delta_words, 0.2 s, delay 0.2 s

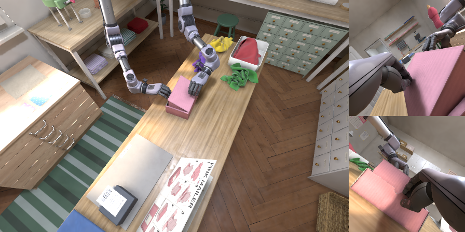R -53 796 614, 75 64 -17, 62 -77 -14, 13, tips 15 33 125, 22 61 125, 5 61 125, -12 62 121, -31 63 109. L 85 767 604, -33 85 -41, 53 53 66, 0, tips 13 -46 122, 21 -51 125, 5 -51 125, -11 -51 121, -29 -52 110. Base. Camera 1669, -2 87 50, 100 2 0

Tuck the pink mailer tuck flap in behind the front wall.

R left 18 up 19 away 5 tipaway 1 ccw 4 tipleft 3 close 9t500508500i500496500m500502501r500495500l501495500 L left 3 down 7 away 4 ccw 1t505478488i499516493m500508495r500500500 B500500500
